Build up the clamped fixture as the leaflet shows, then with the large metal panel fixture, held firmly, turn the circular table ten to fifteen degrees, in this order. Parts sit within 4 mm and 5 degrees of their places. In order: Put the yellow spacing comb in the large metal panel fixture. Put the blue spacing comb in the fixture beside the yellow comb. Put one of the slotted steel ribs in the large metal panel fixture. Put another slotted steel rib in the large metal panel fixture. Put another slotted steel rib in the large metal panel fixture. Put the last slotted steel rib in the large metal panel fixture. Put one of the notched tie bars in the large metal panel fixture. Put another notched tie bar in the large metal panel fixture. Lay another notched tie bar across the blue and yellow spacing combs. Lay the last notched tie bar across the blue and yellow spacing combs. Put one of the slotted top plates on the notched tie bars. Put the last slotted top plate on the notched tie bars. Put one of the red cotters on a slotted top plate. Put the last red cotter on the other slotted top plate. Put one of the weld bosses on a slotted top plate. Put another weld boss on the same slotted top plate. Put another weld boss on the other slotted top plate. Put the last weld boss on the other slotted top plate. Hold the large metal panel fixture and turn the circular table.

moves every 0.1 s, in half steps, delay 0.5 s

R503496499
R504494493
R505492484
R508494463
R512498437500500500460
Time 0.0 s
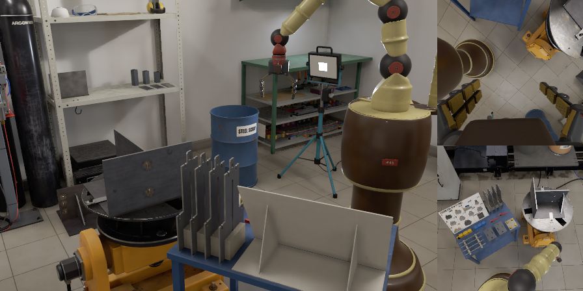C520 R568612725501600500403501523132e642472700

R518504408500496500460
R521510387500492500460
R524516374499486502460
R524520370497480501460
R524520370498476499460
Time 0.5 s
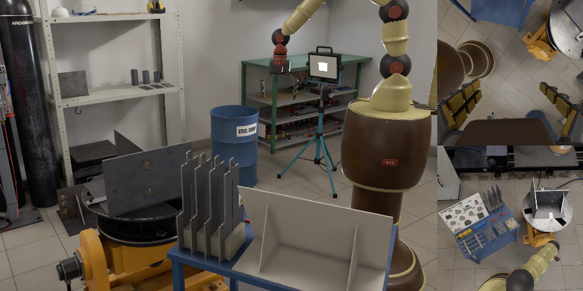C520 R569611720501600500403501523131e643471699

R525520368498472499460
R525520368496470500460
R527520369496468500500
R527520369496468500500
R527522369497468501500
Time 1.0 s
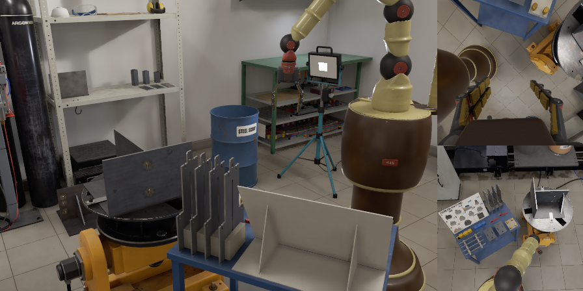C520 R574616689500600501401500512092e646469688

R527522369497470501500
R527520369496470500500
R529518370496468500500
R530520371497468498500
R531520370497468498500
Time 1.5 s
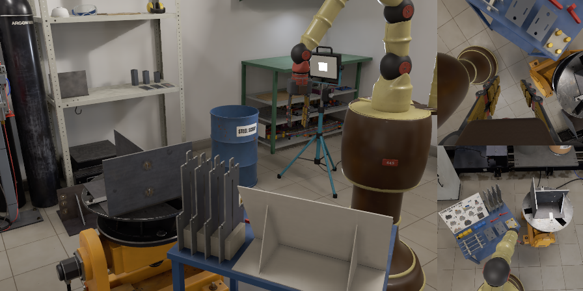C520 R580622654500600501401500485047e645471674

R532520368496470500500
R533522371497470501500
R534526373497468501500
R532530372496468500500
R532534372496468500500
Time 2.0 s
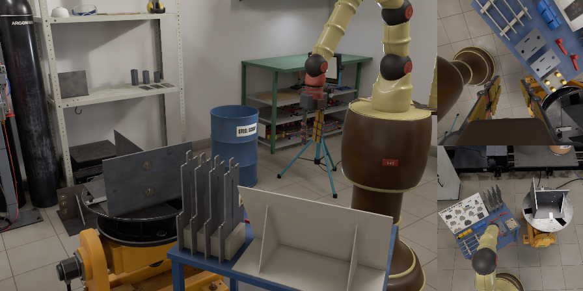C520 R587628619500600501409501458047e642476657

R531538374497468501500
R531540374497468501500
R530542376497470498500
R531546379497472498500
R530554383497474501500
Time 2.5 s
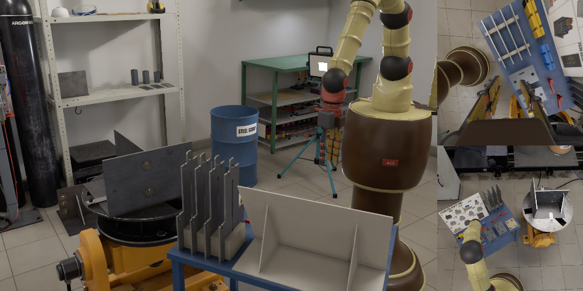C520 R595635585500600501425501434047e641485637

R528560386496478502500
R525568401497484501500
R519572421497490501500
R512570444496494500500
R508562467
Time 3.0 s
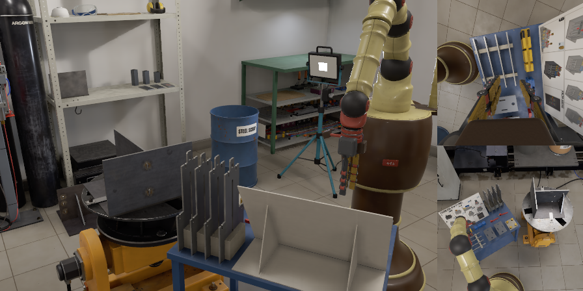C520 R603648552501600501445502416047e641500616

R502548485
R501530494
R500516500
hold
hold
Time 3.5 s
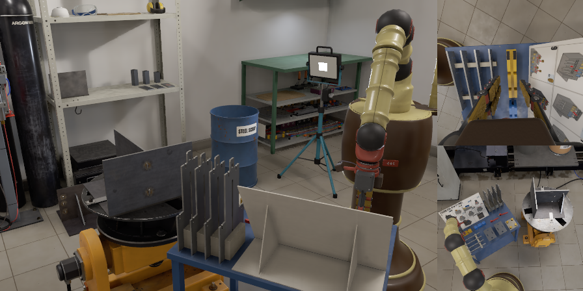C520 R608666531500600501454501411047e642521599

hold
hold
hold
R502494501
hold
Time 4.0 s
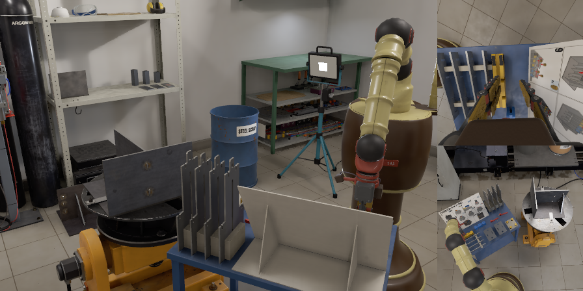C520 R608673529500600500455500411047e642528596

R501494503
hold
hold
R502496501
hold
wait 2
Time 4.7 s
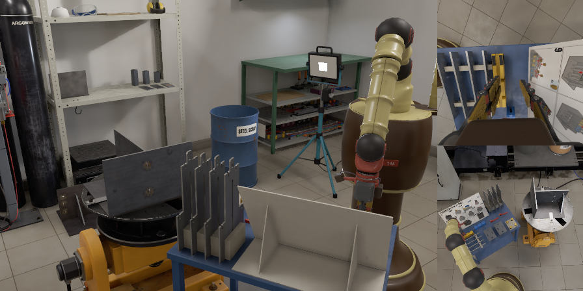C520 R608672530500600500454500411047e642527596

R504496509
R506496517
R509496528
R508494533502502501500
R508496530
R505496519
R503498511
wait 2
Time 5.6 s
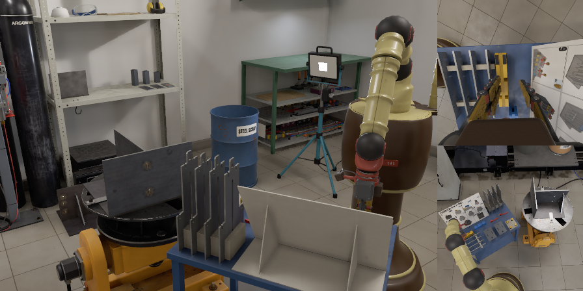C520 R609672533500600500455500411047e642525597

hold
hold
hold
hold
R501504503500500500490
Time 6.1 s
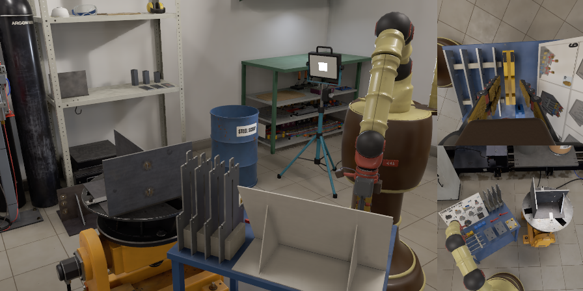C520 R610672537500600501454500411047e642523599

R502514504
R502524504498500499500
R501530503
R499534502
R502532501
R503524502500500500500
R502514501
hold
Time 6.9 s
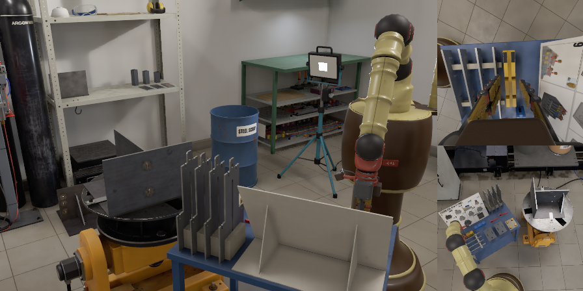C520 R610675537500600501454501411047e642525598

hold
hold
R501498503500500500463
hold
hold
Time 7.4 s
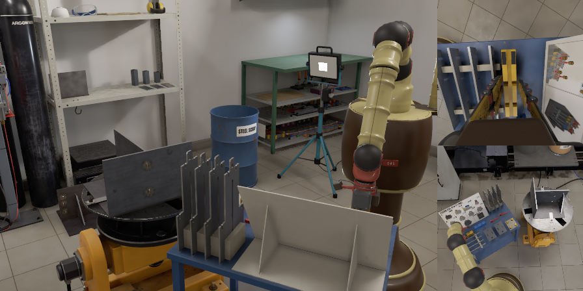C520 R610683537501600500454501411037e640531596

hold
R502494501
hold
hold
hold
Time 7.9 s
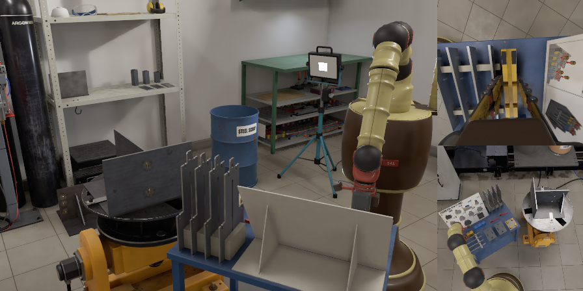C520 R610684537501600500454501411037e640532596

hold
R502486501
R502476501
R502456501
R502442504
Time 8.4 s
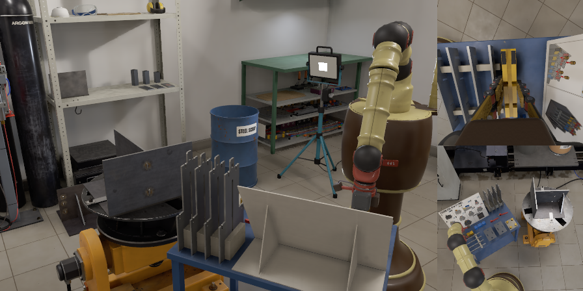C520 R610684537501600500454501411029e640532596

R502426508
R503424514
R504434516
R505450519
R505468519
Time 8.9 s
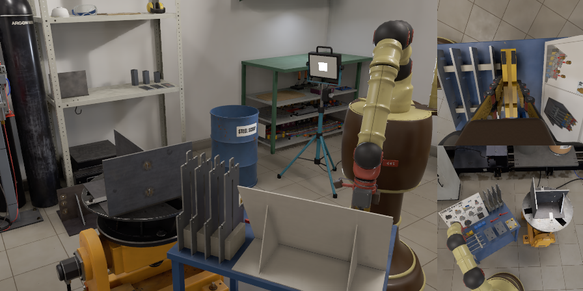C520 R610680537501600500454501411028e641529597

R503480514
R502490508
hold
hold
R503494502
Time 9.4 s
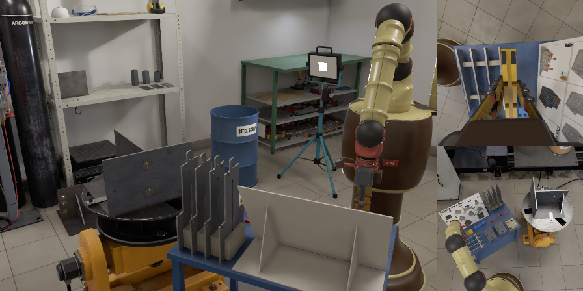C520 R610664540500600500454500411028e643516603

hold
hold
hold
R502494501
hold
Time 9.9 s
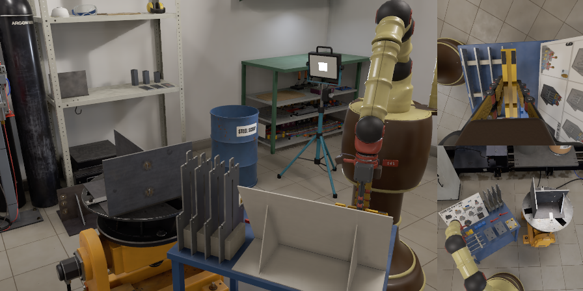C520 R611663542501600500454501411028e644514604

hold
B500498500
B499493500
R501494503 B498485500
B497476500
B496468500
B494461500
B493455500
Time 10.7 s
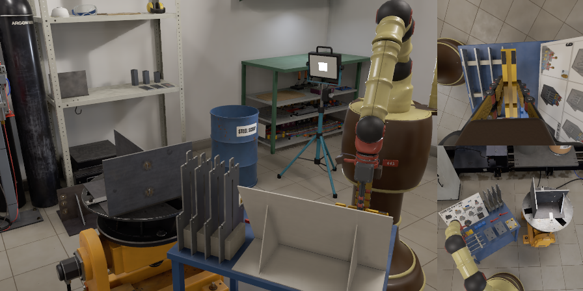C520 R611662542501600500454501411028e643514604

B493448500
B493443499
B492439499
B491436500
B491433500
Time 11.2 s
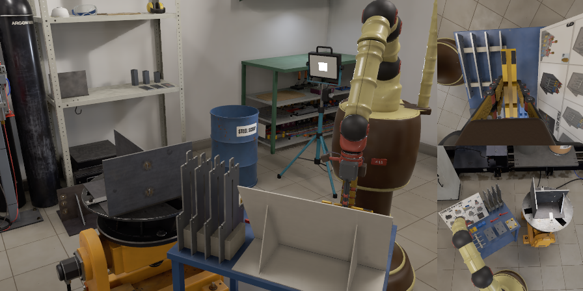C520 R598662547500600500454501411028e631514609

B491432499
B490432499
B490433500
B491435500
B492438500
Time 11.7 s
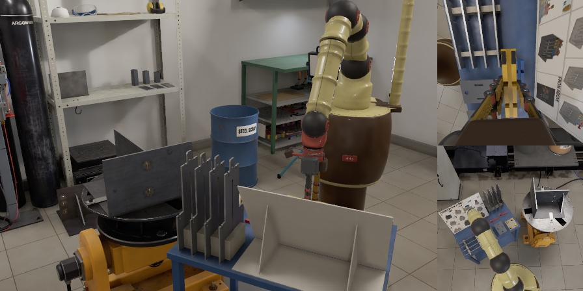C520 R570663558501600500454501411028e602514620

B492442500
B493447500
B494453499
B494459499
B495466500
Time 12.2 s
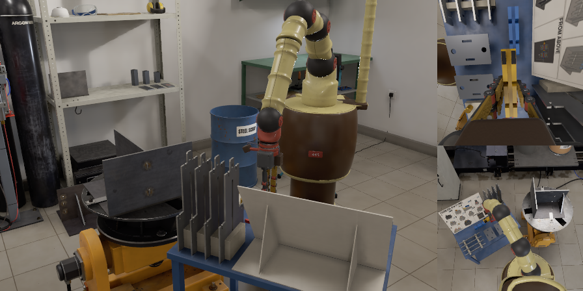C520 R536662572501600500454501411028e569514633

B497474500
B498483500
B499491500
hold
hold
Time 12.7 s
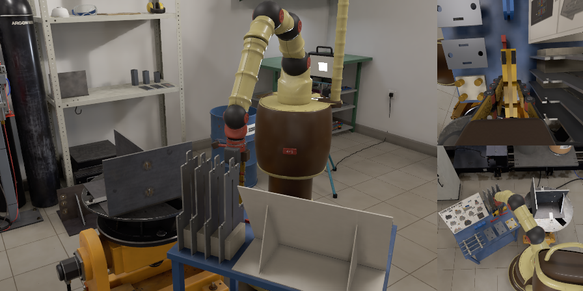C520 R510663581501600500453501412028e544514643

hold
hold
R496486507
R489474510
R478456517500502500500
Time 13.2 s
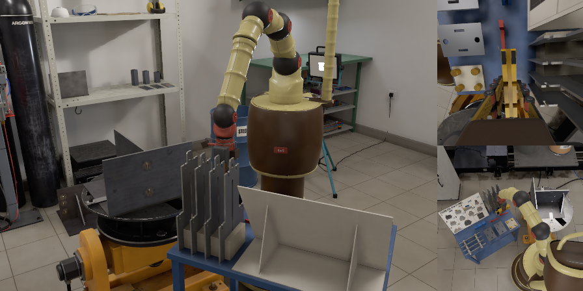C520 R503662584501600500453501411028e536514646

R466440526500504500500
R448426536500508500500
R433420546500514500500
R417420553500518500500
R409424558500518500500
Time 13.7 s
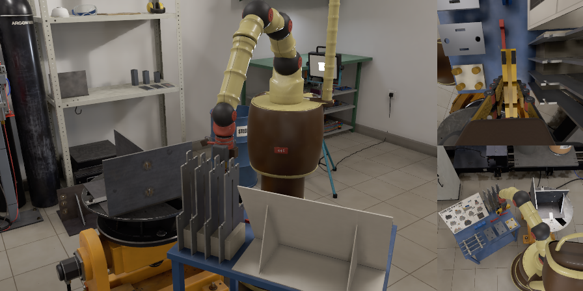C520 R502661585501600500453501412028e535512647

R404434564502518501500
R403442568502520501500
R402448570502520501500
R403452572499520502500
R403460577499518502500
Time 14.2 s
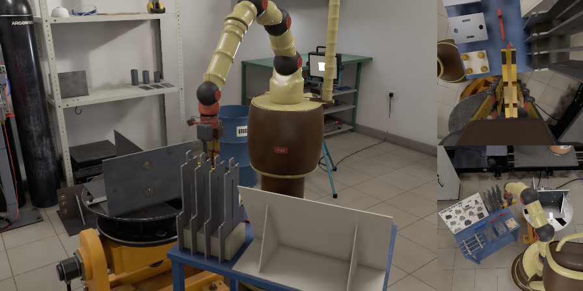C520 R487643595501600500445500416028e531501658

R402466579502518501500
R401472580502520501500
R401478580502520501500
R402484581501518503500
R403488580501516503500
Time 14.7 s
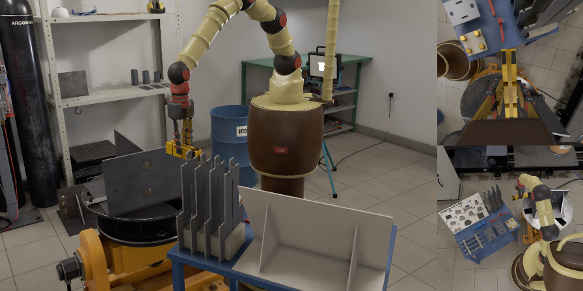C520 R461630613501600499431500427028e521496672

R409492574499514502500
R418496567499510502500
R433500558
R446502547
R465510531
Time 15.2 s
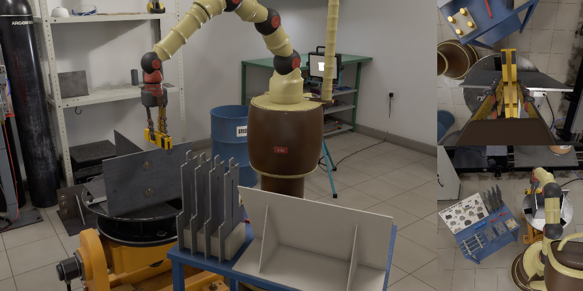C520 R435624634501600499420501440028e509498682

R480514518
R493516508
R501512503
R503506502
hold
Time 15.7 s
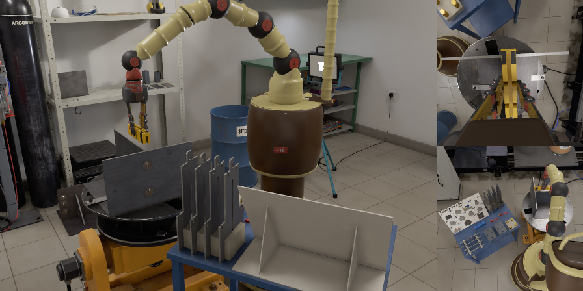C520 R414625650501600499416500446028e498504690

hold
hold
hold
hold
hold
